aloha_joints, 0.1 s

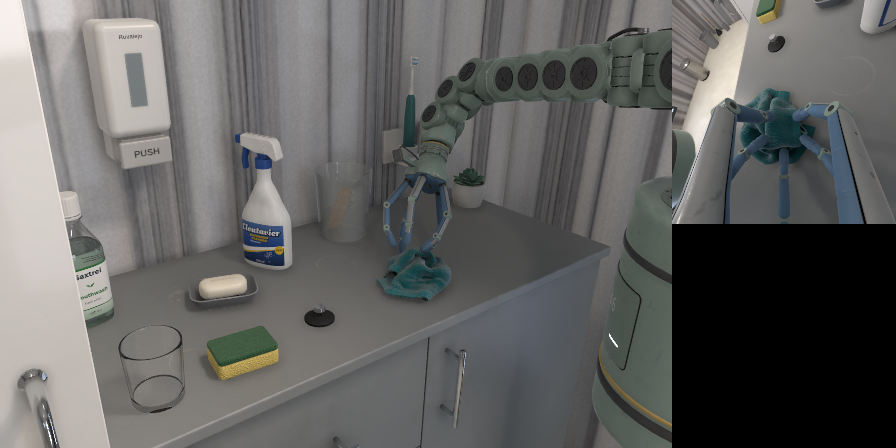R joints 63 33 -7 0 31 35 52, 467 -264 50, 12 67 -73, -13 -72 -68, 51, tips 0 -32 191, 30 -10 192, 18 25 192, -19 26 191, -30 -10 192. Torso joints 249. Camera 354 778 535, 23 -89 -39, -97 -25 0
[1.103, 0.580, -0.120, 0.008, 0.539, 0.619, 0.914, 0.28, 0.000, -0.032, 0.191, 0.030, -0.010, 0.192, 0.018, 0.025, 0.192, -0.019, 0.026, 0.191, -0.030, -0.010, 0.192, 0.249]

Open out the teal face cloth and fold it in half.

[1.103, 0.580, -0.120, 0.008, 0.539, 0.618, 0.914, 0.24, 0.000, -0.028, 0.191, 0.025, -0.008, 0.192, 0.016, 0.021, 0.192, -0.016, 0.022, 0.191, -0.025, -0.008, 0.192, 0.249]
